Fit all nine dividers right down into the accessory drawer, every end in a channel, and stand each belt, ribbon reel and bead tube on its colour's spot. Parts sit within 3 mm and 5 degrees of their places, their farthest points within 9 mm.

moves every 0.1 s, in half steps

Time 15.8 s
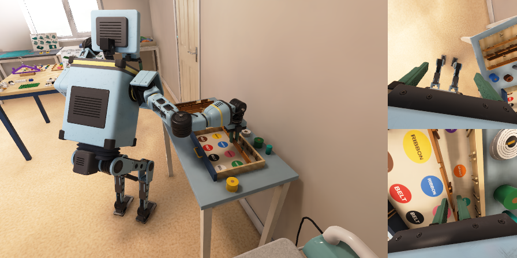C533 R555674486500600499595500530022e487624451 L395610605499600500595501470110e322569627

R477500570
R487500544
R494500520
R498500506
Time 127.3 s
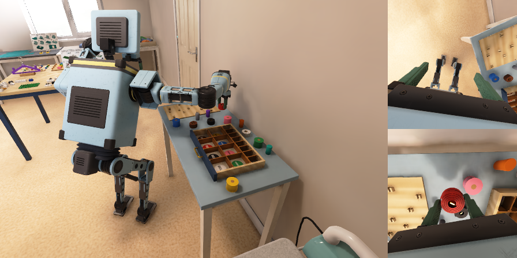C533 R548660564501600501554500416054e517611493 L395610605499600500595500470110e322569627

R466490401500482500500
R464496399500482502500e457536411
R464500399498482502500e451532415
R464502399498482500500e447532423
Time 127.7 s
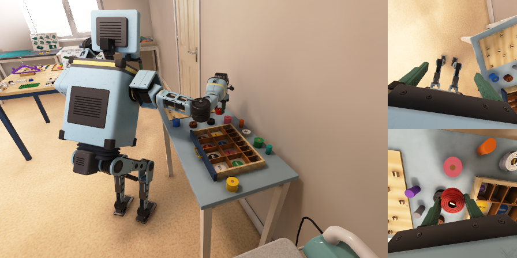C533 R541658545500600501563501422054e508619474 L395610605499600500595500470110e322569627

R464504399498480500500e439520419
R464502399498480502500e435502421
R464500399500482502500e427486421
R466500399500482500500e419488423
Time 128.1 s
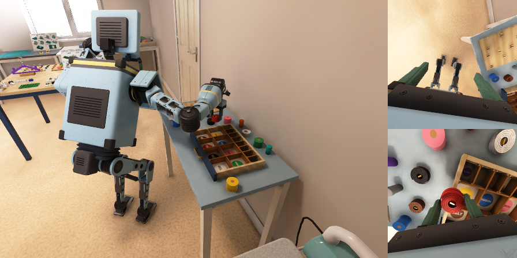C533 R533659521500600501575500433054e493621456 L395610605499600500595500470110e322569627

R466500399498482500500
R464500401498482500500
R464504401500482502500
R464508401500482502500
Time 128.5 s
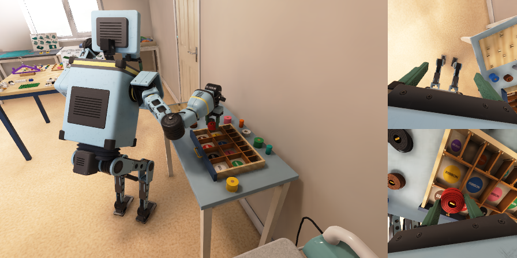C533 R527659501501600500582500443054e474623443 L395610605499600500595500470110e322569627

R469518408500484500500
R473526420500486500500
R481532446500490500500
R490532474498494500500
